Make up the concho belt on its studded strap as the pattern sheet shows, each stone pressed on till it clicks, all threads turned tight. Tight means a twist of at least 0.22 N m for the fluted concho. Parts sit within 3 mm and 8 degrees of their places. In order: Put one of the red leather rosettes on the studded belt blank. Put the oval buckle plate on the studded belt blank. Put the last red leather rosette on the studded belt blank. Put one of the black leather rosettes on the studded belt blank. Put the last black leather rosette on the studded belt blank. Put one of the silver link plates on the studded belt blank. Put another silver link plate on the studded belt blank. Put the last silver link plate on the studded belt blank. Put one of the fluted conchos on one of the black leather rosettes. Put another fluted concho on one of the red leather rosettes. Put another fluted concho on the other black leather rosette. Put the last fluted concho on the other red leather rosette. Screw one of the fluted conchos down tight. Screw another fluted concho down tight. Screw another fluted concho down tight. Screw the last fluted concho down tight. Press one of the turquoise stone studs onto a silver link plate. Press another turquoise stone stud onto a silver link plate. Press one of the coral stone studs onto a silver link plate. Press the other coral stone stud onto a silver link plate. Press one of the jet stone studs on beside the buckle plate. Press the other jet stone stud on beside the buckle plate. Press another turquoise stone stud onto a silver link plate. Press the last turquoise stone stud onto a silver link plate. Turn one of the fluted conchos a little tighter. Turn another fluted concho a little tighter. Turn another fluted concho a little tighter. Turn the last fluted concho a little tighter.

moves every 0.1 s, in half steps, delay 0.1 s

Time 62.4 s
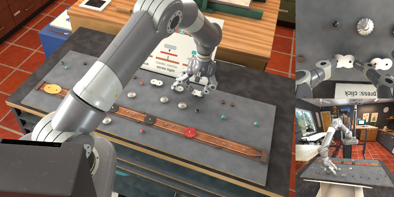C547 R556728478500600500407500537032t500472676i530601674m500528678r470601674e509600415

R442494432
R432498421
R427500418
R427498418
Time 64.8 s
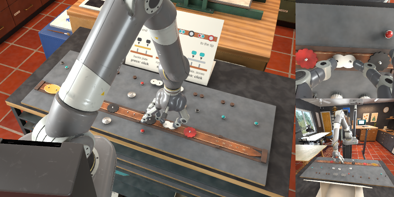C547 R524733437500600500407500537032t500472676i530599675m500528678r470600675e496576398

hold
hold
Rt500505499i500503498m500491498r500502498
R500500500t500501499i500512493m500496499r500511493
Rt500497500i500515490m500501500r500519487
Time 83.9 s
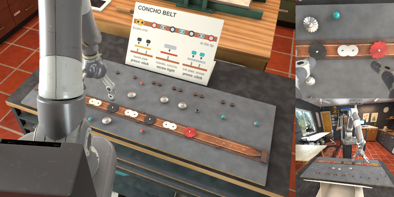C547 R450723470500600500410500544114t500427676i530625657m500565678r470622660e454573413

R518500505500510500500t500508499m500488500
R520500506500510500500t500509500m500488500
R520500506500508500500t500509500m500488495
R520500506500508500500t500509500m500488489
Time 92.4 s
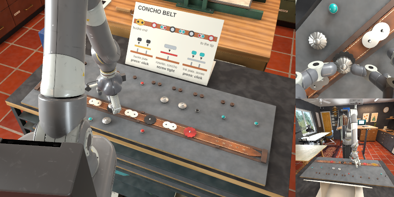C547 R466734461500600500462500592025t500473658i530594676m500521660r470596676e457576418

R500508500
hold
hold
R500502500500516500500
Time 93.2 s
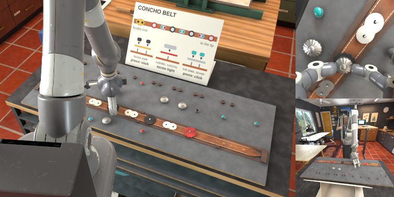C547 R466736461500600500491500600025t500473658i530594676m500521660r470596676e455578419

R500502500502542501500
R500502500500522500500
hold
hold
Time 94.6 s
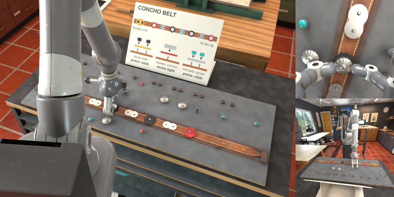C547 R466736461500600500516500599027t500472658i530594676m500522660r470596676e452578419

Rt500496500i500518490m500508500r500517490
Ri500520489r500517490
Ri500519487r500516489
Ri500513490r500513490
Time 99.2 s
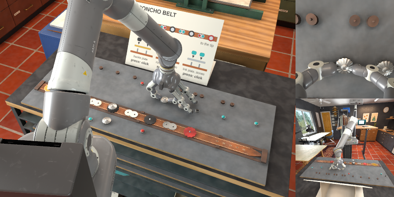C547 R521739473500600501592500461027t500473659i530624657m500523661r470624657e464598436

Rt500504498i500493506r500493506
Rt500505498i500492506m500493497r500492506
R500496500i500492506r500492506
R500492500i500492506r500492506
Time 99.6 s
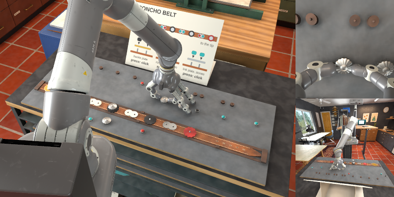C547 R521739473500600501592500461027t500472658i530617663m500522660r470617663e464598436

R500486500i500492505r500492505
R500480500i500492505r500492505
R500474500i500492505r500492505
R499470497i500492505r500492505
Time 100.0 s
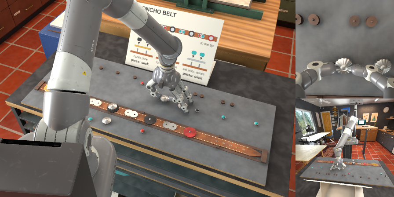C547 R521736473500600501592500461027t500472658i530607670m500522660r470607670e463596435

R504468486499508502500i500492504r500493504
R512466472499516502500
R520468451498526499500
R529472435500534500500i500497501r500498500
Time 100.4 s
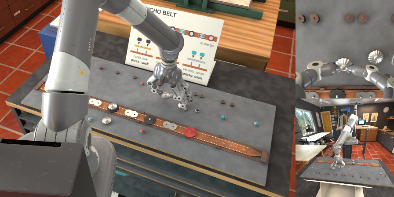C547 R522729470500600500590500456027t500472658i530598675m500522660r470599675e462591432

R538484415500540500500
R543494399500542500500r500498501
R545500393499542502500e524490485
R545500396499542502500
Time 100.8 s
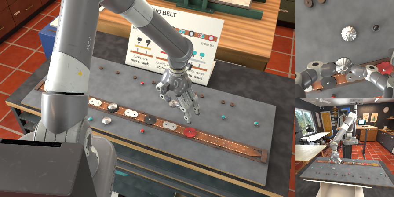C547 R530725452500600501573500432027t500472658i530595676m500522660r470597675e464586427

R539508408498542499500
R533514426498538499500
R521518447498528499500
R514518464498520499500
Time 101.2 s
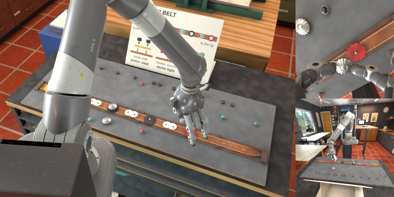C547 R539727432500600501548501412027t500472658i530595676m500522660r470596676e471586425

R508510481
R502502494500502500500
R500500500
hold
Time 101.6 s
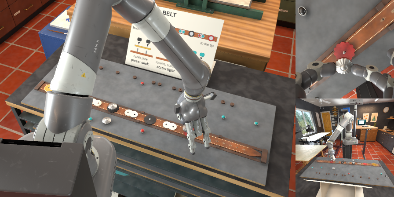C547 R541729427500600500540500408027t500472658i530595676m500522660r470596676e474587426

R502502501
R509506504
R517512507
R518516509
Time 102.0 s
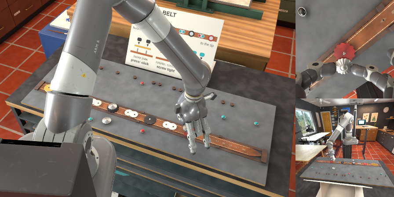C547 R542730427500600500540500408027t500472658i530595676m500522660r470596676e475588426

R514518507
R508516503
R502512501
R500512500
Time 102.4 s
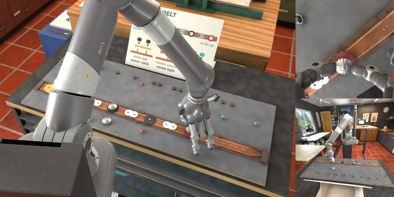C547 R545734428500600500540500408027t500472658i530595676m500522660r470596676e478592428

R498512499
R500508500
R500502500
hold
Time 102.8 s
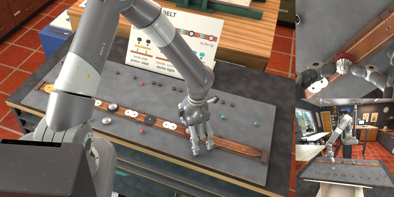C547 R545736428500600500540500408025t500473658i530595676m500521659r470596676e479593429

hold
R500502500500518500500
R500502500500538500500
R498502499500560500500
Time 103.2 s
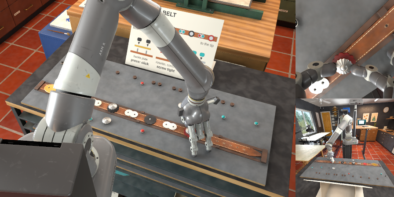C547 R545736428500600500531500405025t500473658i530595676m500521659r470596676e478594430

R498502499500580500500
R498502499500592500500
R498502499500596500500
R498502499500596500500
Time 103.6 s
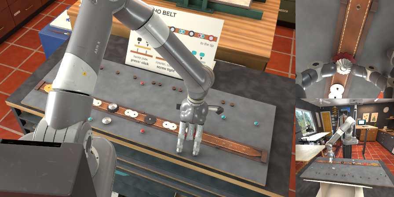C547 R545736428500600500471500404025t500473658i530595676m500521659r470596676e473599435

R498502499500588500500
R498502499500568500500
R500502500500546500500
R500502500500524500500
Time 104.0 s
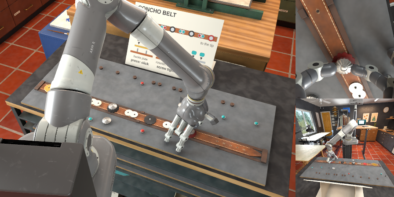C547 R544736428500600500423500436025t500473658i530595676m500521659r470596676e467606441

hold
R500502500500502500500
hold
hold
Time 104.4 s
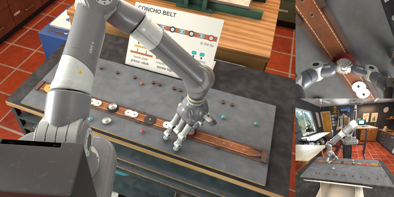C547 R544736428500600500419500442025t500473658i530595676m500521659r470596676e466608442

R500500500
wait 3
Rm500495499r500499500
Rt500502499m500498499
Rt500499500m500501500r500501500
Rt500498500m500502500r500501500
Rt500496500m500504500
Rt500495500m500505500
Ri500512494m500507500r500511494
Ri500520489r500520488
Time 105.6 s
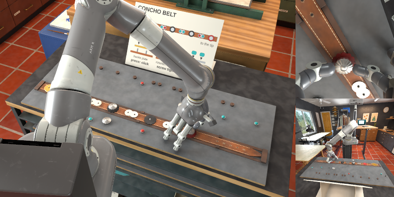C547 R544736428500600500419500442033t500469658i530595676m500526659r470597676e466608442

Ri500520488r500520487
Ri500516489r500513490
Ri500511491r500510492
R500496500i500507494r500507494
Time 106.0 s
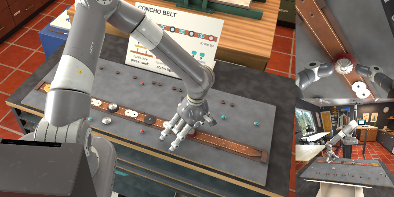C547 R544736428500600500419500442039t500467657i530619662m500530660r470618663e466608442

R500488500r500505496
R498478499i500502498
R500470500
R500466507500488500500i500501499
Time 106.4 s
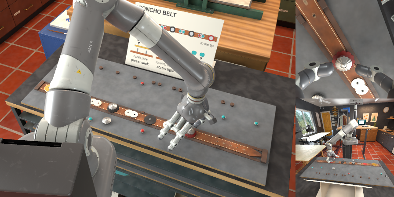C547 R544732428500600500419500442040t500467658i530624658m500530660r470625657e465606441

R499464516500472500500
R497464527500452500500
R496468538500434500500
R495480552500424500500
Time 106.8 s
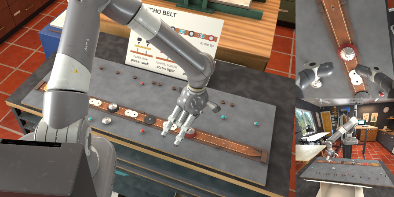C547 R544725433500600500438500422040t500467658i530624657m500530660r470624657e463599438

R493494560500418500500
R493500565500416500500
R495500566500416500500
R495500566500416500500
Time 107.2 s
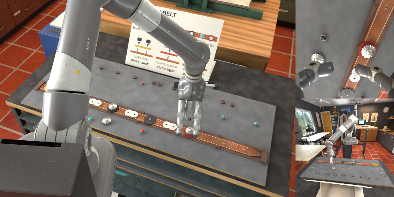C547 R542723446500600500497500400040t500467658i530624657m500530660r470624657e464594434

R493500565500416500500
R493510558500420500500
R495522547502424501500
R496530536502440501500
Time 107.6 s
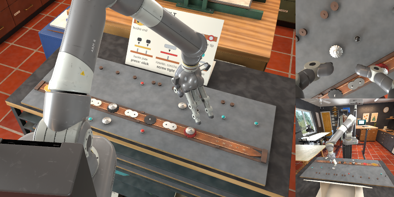C547 R541725460500600499557499418040t500467658i530624657m500530660r470624657e468594433

R498532525500458500500
R498522513501478498500
hold
R500500500502500501500
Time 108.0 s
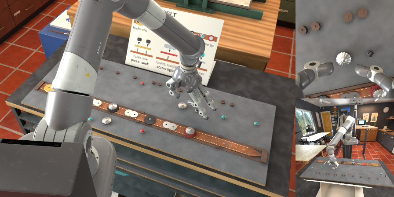C547 R541730464500600499577499437040t500467658i530624657m500530660r470624657e472596434

hold
hold
R498514499
R499528497
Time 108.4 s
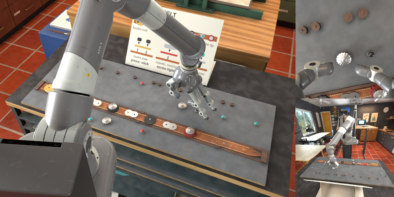C547 R540731464500600500577500437040t500467658i530624657m500530660r470624657e473596434

R498534499
R500530500
R498522499
R500514500
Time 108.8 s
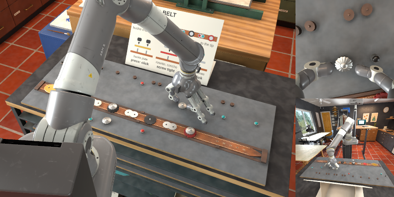C547 R540737464500600500577500436040t500467658i530624657m500530660r470624657e474600435

hold
R500502500
hold
hold
Rt500505500m500496500
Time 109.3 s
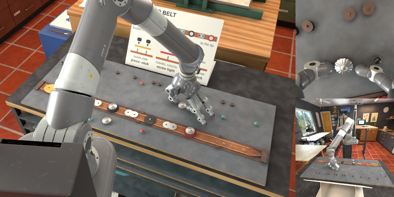C547 R540739464500600500577500436040t500467658i530624657m500530660r470624657e475601436

Rt500506500
Rm500496500
Rt500503500m500496500
Rt500502500m500496500
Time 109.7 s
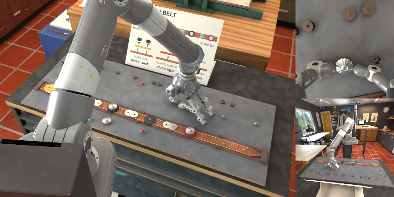C547 R540739464500600500577500436031t500472658i530624657m500526659r470624657e475601436

Rt500503500m500496501
Rt500499500m500499501
Rt500500499i500499501m500498499
Rt500502498i500494505m500495497r500496503
Rt500503498i500493506m500494497r500493506
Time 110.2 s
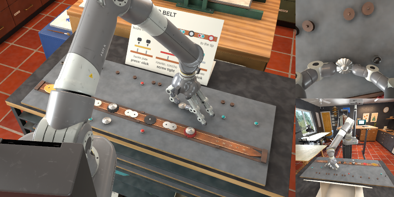C547 R540739464500600500577500436028t500472658i530624658m500524660r470624657e475601436

Rt500505498i500492506m500493497r500493506
R500496500i500492506r500492506
R500492500i500492506r500492506
R500486500i500492505r500492506
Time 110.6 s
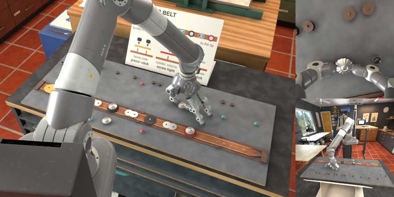C547 R540738464500600500577500436028t500472658i530614665m500523660r470615665e475601436

R501480498i500492505r500492505
R501474498i500492505r500493505
R498470499i500492505r500495503
R487470494500506500500i500492504r500496502
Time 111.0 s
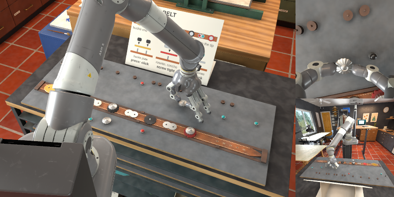C547 R540734464500600500577500436028t500472658i530604672m500523660r470606671e474598435

R474470488500510500500i500494503r500500499
R459468478500516500500i500495502r500498501
R443468470500522500500i500496502r500496502
R427480461498526499500
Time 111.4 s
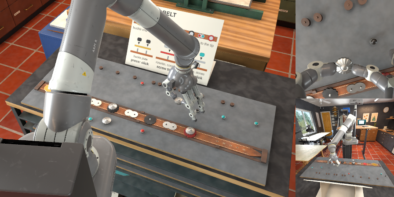C547 R534727460500600501570500429028t500472658i530597675m500523660r470603673e468592431

R416494454497526501500
R411500450499528502500r500497501
R412502451499528502500
R422510458499526502500r500497501
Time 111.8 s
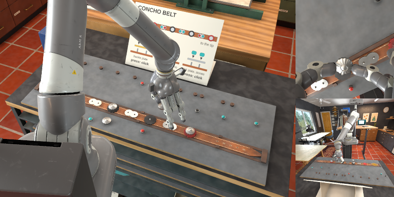C547 R515725450500600501554500416027t500472658i530595676m500523660r470598675e455583425

R437518465498524499500r500497501
R454518475498518499500
R471514483499512502500
R484508492
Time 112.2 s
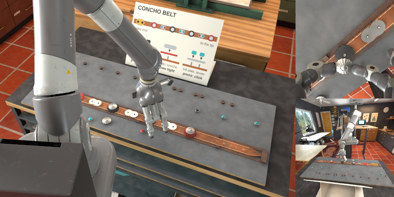C547 R503728443501600500540500408027t500472658i530595676m500523660r470595676e447580422

hold
hold
hold
R512508503
R521514509
